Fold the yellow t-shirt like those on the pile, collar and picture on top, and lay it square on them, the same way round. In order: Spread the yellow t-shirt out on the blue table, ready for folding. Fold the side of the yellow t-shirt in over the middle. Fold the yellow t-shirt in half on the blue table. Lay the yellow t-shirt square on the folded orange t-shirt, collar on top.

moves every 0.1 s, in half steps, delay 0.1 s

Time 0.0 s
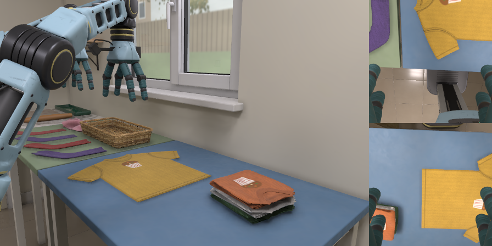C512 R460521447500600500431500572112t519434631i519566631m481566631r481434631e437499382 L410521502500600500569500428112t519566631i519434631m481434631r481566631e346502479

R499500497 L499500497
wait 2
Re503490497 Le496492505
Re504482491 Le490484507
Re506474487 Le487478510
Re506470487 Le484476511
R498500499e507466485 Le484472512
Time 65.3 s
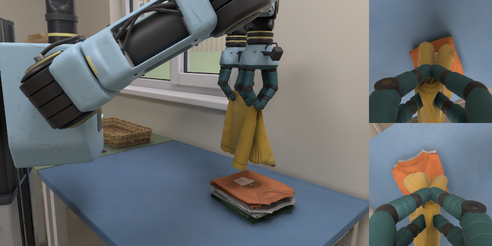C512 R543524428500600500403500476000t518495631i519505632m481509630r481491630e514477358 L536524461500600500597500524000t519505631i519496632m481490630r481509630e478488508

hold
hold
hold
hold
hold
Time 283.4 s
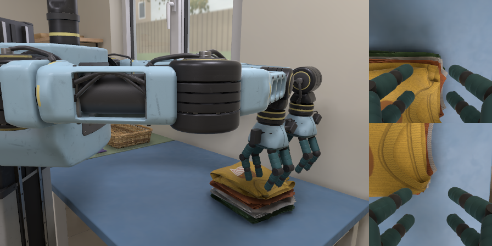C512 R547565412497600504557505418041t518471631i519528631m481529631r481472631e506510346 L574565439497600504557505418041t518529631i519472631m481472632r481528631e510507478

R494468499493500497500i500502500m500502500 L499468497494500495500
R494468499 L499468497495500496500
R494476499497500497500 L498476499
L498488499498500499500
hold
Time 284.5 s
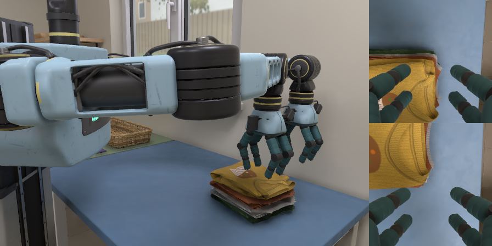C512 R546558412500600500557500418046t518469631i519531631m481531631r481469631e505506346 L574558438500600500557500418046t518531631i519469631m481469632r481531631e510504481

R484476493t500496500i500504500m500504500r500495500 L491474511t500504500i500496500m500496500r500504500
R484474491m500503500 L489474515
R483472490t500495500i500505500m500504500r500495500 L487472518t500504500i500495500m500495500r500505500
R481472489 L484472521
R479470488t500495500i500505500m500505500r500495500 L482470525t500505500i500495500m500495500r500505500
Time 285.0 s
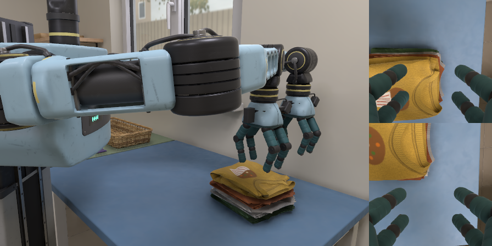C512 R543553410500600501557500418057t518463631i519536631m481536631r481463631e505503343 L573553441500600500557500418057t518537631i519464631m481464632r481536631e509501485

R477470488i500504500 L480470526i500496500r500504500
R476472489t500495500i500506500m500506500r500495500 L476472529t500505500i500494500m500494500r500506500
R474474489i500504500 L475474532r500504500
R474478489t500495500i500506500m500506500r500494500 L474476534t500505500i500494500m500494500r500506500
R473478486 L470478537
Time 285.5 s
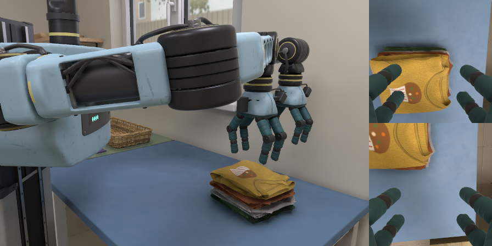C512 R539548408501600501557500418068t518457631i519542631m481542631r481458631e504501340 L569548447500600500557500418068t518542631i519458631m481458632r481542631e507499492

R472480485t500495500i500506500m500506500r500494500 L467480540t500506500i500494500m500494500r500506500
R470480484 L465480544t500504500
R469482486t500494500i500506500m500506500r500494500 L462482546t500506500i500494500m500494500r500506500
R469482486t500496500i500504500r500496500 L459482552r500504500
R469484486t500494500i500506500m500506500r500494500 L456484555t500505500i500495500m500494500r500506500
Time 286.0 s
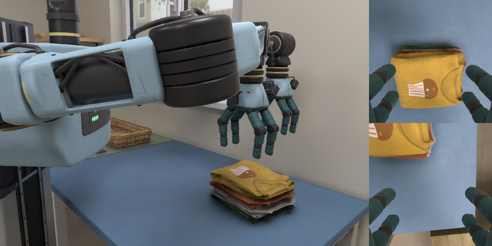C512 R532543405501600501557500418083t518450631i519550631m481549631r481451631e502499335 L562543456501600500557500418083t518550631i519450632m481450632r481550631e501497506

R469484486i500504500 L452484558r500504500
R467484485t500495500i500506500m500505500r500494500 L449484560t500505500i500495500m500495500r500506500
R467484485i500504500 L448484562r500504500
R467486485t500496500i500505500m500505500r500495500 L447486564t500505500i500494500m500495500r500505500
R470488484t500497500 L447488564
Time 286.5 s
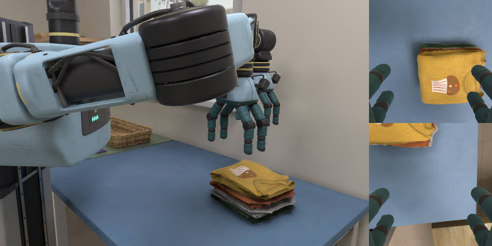C512 R526540402501600501557500418095t518444631i519556631m481555631r481444631e500498331 L553540468501600500557500418095t518556631i519445632m481445632r481556631e494497517

R469490486t500496500i500505500m500505500r500496500 L445488565t500504500i500495500m500495500r500505500
R469492486i500503500r500497500 L445490565
R471492487t500496500i500504500m500504500r500496500 L445492565t500504500i500496500m500496500r500504500
R473494488 L446494561
R473496488t500496500i500503500m500504500r500496500 L447494560t500503500i500497500m500497500r500503500
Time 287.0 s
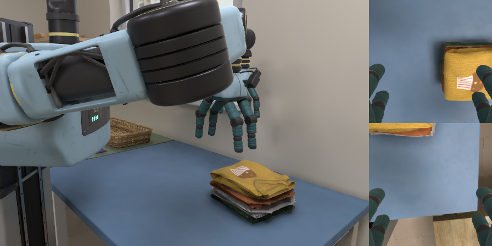C512 R520538400500600501557500418106t518439631i519561631m481561631r481439631e498498327 L542538482501600500557499418107t518562631i519439632m481438632r481562631e482499529

R474496489 L451496557
R474496489t500497500i500503500m500503500r500497500 L452496553t500502500i500497500m500497500r500503500
R476498489 L456496548
R480498491 L462498542
L474498528
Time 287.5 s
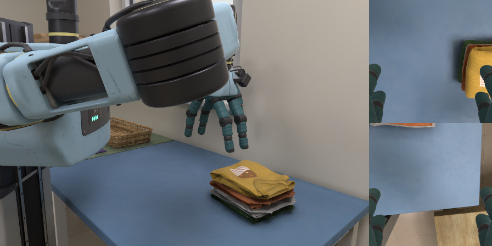C512 R515538397500600500557500418112t518433631i519566631m481566631r481434631e497497324 L531538496501600500557500418112t518566631i519434631m481434632r481566631e468503537

hold
R497500497
hold
hold
hold
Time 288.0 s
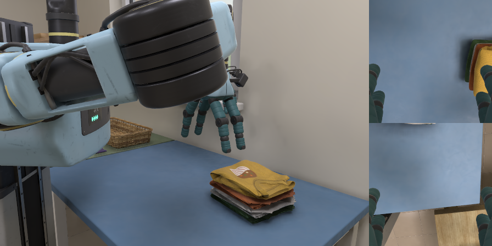C512 R514538397500600500557500418112t518433631i519566631m481566631r481434631e496497324 L529538498500600500557500418112t518566631i519433631m481434632r481566631e466503538

hold
hold
hold
hold
hold
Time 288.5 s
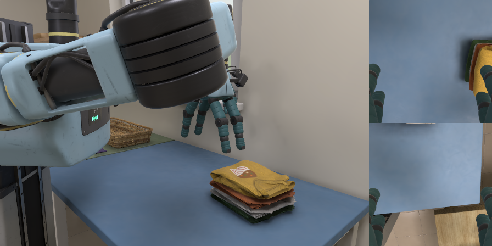C512 R514538397500600500557500418112t518433631i519566631m481566631r481434631e496497324 L529538498500600500557500418112t518566631i519433631m481434632r481566631e467503538

hold
hold
hold
hold
hold
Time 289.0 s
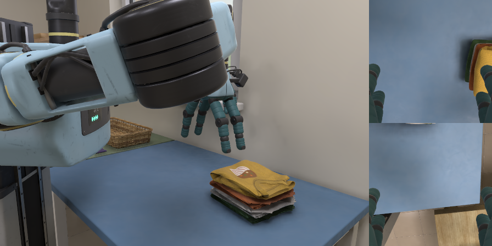C512 R514538397500600500557500418112t518433631i519566631m481566631r481434631e496497324 L529538498500600500557500418112t518566631i519433631m481434632r481566631e467503538

done
